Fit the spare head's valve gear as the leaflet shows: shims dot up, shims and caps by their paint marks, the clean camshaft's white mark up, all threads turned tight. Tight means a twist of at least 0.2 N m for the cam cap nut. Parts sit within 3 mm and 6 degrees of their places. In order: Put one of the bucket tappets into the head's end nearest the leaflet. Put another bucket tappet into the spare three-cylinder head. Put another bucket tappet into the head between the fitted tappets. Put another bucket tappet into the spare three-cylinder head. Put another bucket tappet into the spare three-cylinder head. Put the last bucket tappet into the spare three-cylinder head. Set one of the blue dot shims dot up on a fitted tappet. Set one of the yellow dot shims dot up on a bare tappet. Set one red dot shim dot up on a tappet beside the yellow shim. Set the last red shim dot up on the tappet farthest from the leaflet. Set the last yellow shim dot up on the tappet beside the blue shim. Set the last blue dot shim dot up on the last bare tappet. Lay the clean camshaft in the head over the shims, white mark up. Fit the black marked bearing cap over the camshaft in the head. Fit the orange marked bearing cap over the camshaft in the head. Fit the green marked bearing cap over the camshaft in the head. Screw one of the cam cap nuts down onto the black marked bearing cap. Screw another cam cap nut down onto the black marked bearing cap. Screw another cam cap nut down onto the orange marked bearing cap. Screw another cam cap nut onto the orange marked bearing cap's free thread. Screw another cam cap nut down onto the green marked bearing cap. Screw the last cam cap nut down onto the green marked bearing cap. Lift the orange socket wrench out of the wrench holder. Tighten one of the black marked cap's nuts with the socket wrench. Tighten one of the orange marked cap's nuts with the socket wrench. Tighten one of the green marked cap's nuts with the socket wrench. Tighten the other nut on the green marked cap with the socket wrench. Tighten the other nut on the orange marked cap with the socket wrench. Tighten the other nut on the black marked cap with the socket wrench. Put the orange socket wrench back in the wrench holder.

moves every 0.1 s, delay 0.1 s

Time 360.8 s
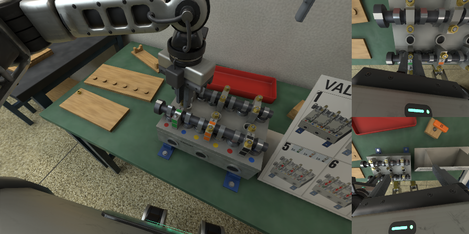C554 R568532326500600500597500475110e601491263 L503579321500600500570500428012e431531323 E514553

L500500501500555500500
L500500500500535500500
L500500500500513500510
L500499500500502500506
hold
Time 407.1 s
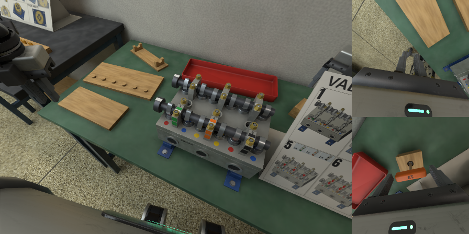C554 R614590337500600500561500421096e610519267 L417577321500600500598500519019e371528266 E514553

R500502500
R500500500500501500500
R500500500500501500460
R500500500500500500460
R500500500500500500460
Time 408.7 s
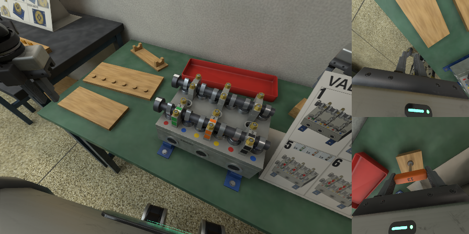C554 R614586337500600500560500420076e610517266 L417577321500600500598500519019e371528266 E514553

R493448500500498500500
R487450500
R479455498500498500500
R471461498500498500500e492478499
R464468498500498500500e490479500
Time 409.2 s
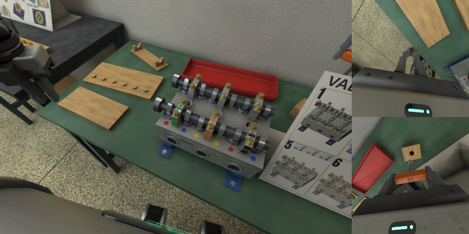C554 R609560337500600500563500422076e608506264 L417577321500600500598500519019e371528266 E514553

R457475497500498500500
R452483496500498500500
R450488495499498501500
R450492491499498501500
R451492487500498500500
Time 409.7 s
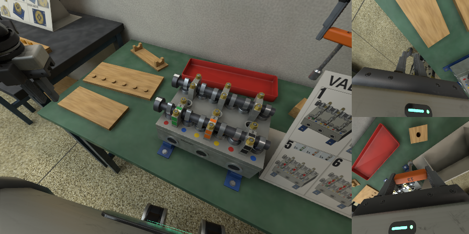C554 R585547335500600500566500425076e603497265 L417577321500600500598500519019e371528266 E514553

R452492481500498500500e493486497
R455492475500498501500e494485494
R459492469500498501500
R463492465500498500500
R467492462500498500500
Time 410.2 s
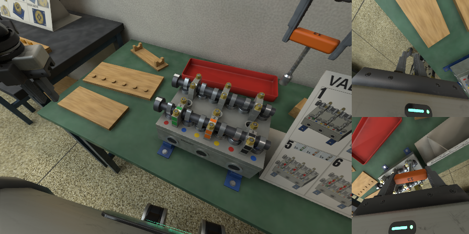C554 R560543323500600500568500427076e600490263 L417577321500600500598500519019e371528266 E514553

R469493459499497501500
R471496457e501488487
R473501457500498500500e499488488
R476509462500498500500e499492492 L499500500
R480516469e499497497
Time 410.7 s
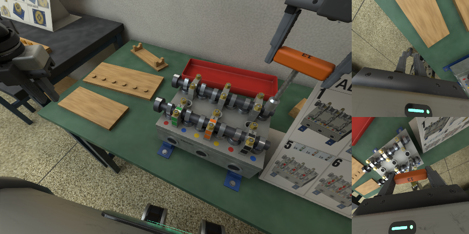C554 R544541301500600501571500430076e600485257 L417577321500600500598500519019e371528266 E514553

R487520480499499501500e499501502
R493520490e500503504
R497513496
R500505499500499500500
hold
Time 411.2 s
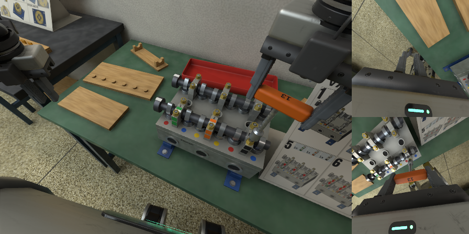C554 R537550292500600500573500431076e600485257 L417577321500600500598500519019e371527266 E514553

hold
hold
R500501501
R500504501
R500505501
R500505500
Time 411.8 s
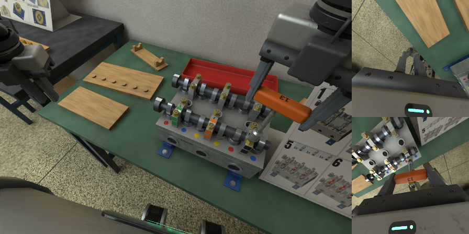C554 R537551292500600500573500432076e600485258 L417577322500600500598500519019e371528266 E514553

R500505500
R500505500
R500504501
R500504500
R500503500
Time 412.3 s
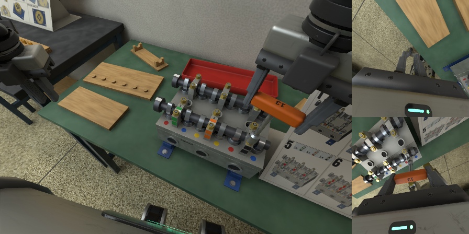C554 R537554292500600500573500432076e600486259 L417577322500600500598500519019e371528266 E514553

hold
hold
hold
R500499500500515500500
R500499500500530500500e495490495
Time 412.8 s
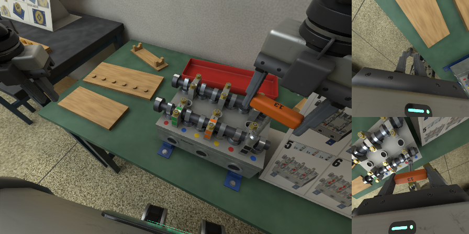C554 R537555292500600500572500430076e600486259 L417577321500600500598500519019e371528266 E514553

R500500501501537500500
R500500501501537499500
R500499501501537499500e493489493
R501499501501537500500
R501499501501537500500e492487492
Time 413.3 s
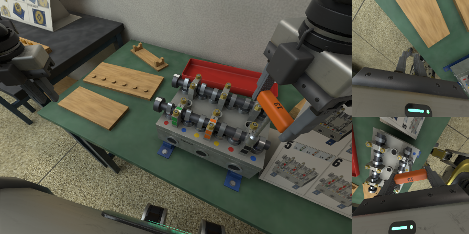C554 R537555292500600500512500401076e597481256 L417577321500600500598500519019e371527266 E514553

R500499501501536500500
R500499501501530499500
R500499501501524499500
R500499501500522500500
R501499501500522500500e493492494
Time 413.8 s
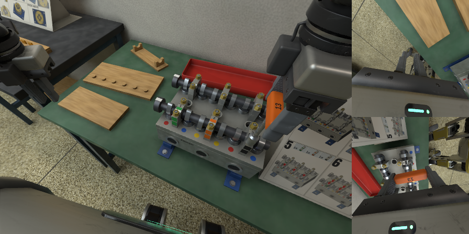C554 R537555292500600500459500409076e594476253 L417577322500600500598500519019e371528266 E514553

R501499501500522500500
R500499501501521499500e500500500
R500499501501517500500
R501499502500513500500
R501499502500511500500
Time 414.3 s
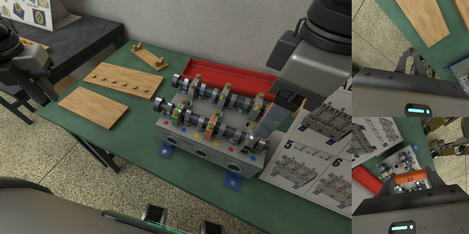C554 R537555292500600500434500425076e593475253 L417577321500600500598500519019e371528266 E514553

R501499501500511500500
R501499501500511500500
R500499501500510499500
hold
R501499502500506500500
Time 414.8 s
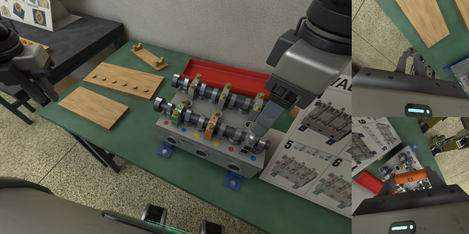C554 R537555292500600500426500433076e592474252 L417577322500600500598500519019e371528266 E514553

hold
hold
R501499501501500500500
R500498501501497500500
R500489501500496500500
R499479502501496500500
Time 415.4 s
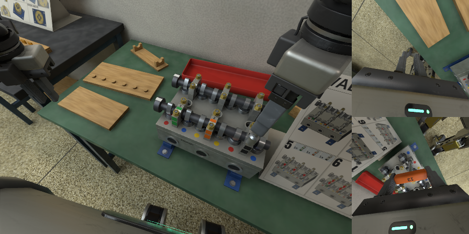C554 R537555292500600500426500432076e592474252 L417577322500600500598500519019e371528266 E514553

R496479503501493500500
R492485504500488499500
R487493506500485500500
R483498508500483500500
R482502508500483500500e487501517
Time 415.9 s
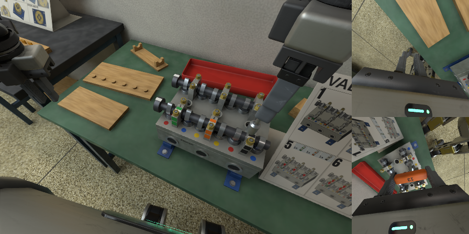C554 R534547294500600500439500421076e591474253 L417577321500600500598500519019e371527266 E514553

R481504509500483500500e486501517
R482505509500483500500e487503517
R482504509500483500500e488505517
R483504508500484501500e488506516
R484504507500485501500e489505514
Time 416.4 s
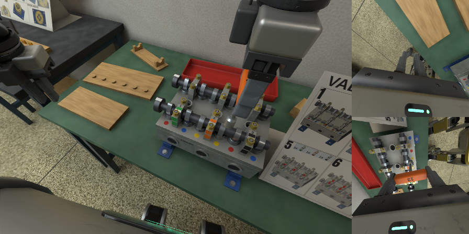C554 R524549298501600500467500405076e584476262 L417577321500600500598500519019e371528266 E514553

R486503507500489500500
R489503505500493500500
R493501503
R498500501
hold
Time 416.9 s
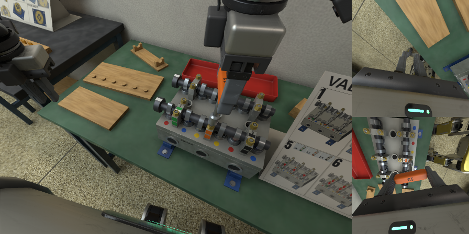C554 R518550301500600500485500401076e579478268 L417577322500600500598500519019e371528266 E514553

R501500500500500500500
R500500500
R500502500
R500504500
R500505499
R500505499
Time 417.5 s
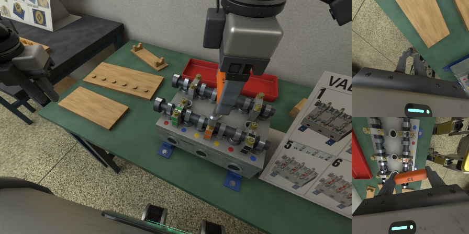C554 R518551302500600500485500401076e579478268 L417577322500600500598500519019e371527266 E514553

R500505499
R500505500
R500505500
R500505500
hold
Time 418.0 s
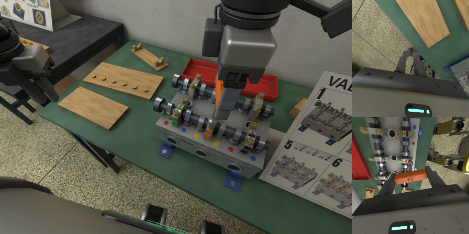C554 R518554301500600500485500401076e579479269 L417577321500600500598500519019e371527266 E514553

hold
hold
R500500500500516500500
R500500500500533500500
R500499500500539500500e489486489
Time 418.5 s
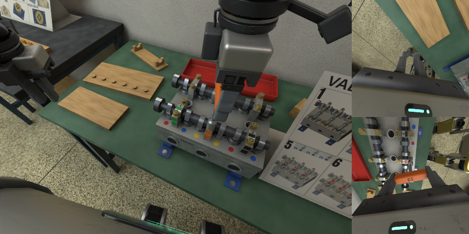C554 R518555301500600500476500403076e578478269 L417577321500600500598500519019e371528266 E514553

R500499500500539500500
R500499500500539499500
R500499500500539499500
R500499500500539499500
R501499500501537500500e485487488
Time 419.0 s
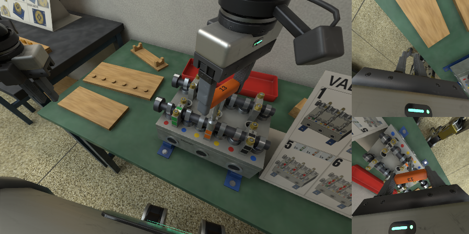C554 R518555301500600499417500444076e573472264 L417577321500600500598500519019e371527266 E514553

R501499500501531500500
R500499500500525499500
R500499500500522499500e497498499
R501499500500522500500
R501499500500522500500
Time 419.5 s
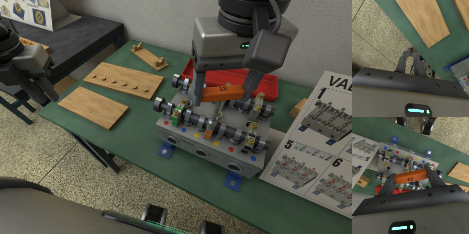C554 R518555301500600500400500493076e568468261 L417577322500600500598500519019e372528266 E514553

R501499500500521500500e498499498
R501499500500517499500e502502501
R501499500500512500500
R501499500500510500500
R501499500500510500500
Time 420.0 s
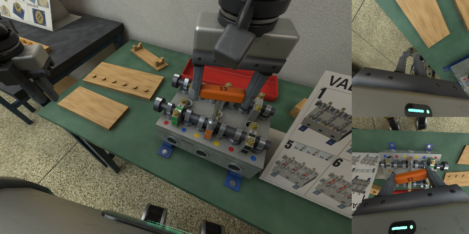C554 R518555301500600500402500521076e568468260 L417577321500600500598500519019e371527266 E514553

R501499500500510500500
R501499500500509499500
R501499500500507499500
hold
R501499500500504500500
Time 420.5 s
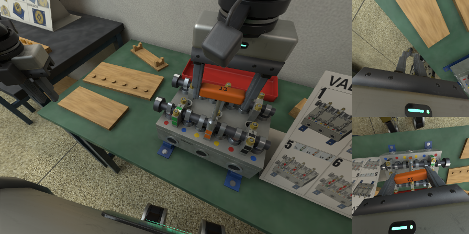C554 R518555301500600500405500530076e567467260 L417577321500600500598500519019e371527266 E514553

hold
R501499500500503500500
R501499500500500500500
R501497500500496500500
R500487501500494499500
R498478502500492499500
R488479506500482500500
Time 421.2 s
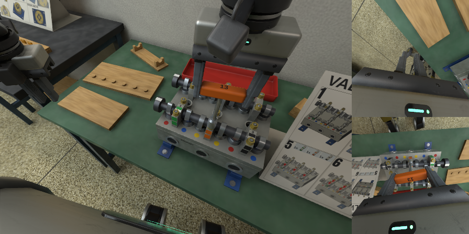C554 R518553301500600500404500527076e568467260 L417577321500600500598500519019e371527266 E514553

R477488511500470500500
R467499516500459500500
R461507518500454500500
R466509516500463501500
R476506511500476501500
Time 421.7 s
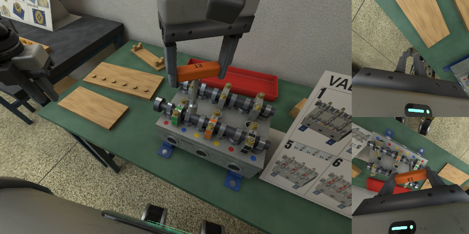C554 R505548308501600500405501468076e562474270 L417577321500600500598500519019e371527266 E514553

R488502506501488501500
hold
R500500500
hold
R500500500
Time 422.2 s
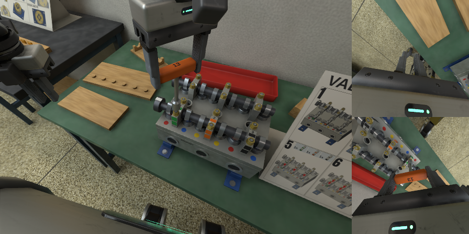C554 R498550311500600500415500448076e558478275 L417577322500600500598500519019e371527266 E514553

R500502500
R500504500
R500506500
R500506500
R500505499
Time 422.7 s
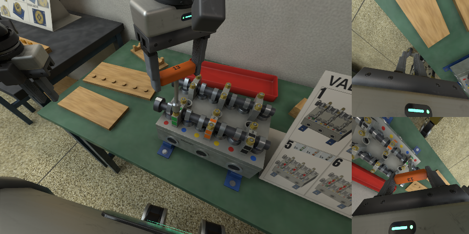C554 R498552311500600500415500448076e558478275 L417577322500600500598500519019e371527266 E514553

R500505499
R500505500
R500505500
R500503500
hold
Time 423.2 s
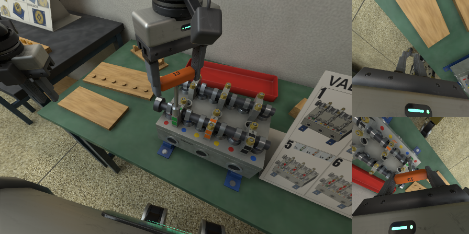C554 R498555311500600500415500448076e558479276 L417577321500600500598500519019e371527266 E514553

hold
R500499500500516499500e493493495
R500499500500533499500
R500499500500539500500
R500500500500539500500
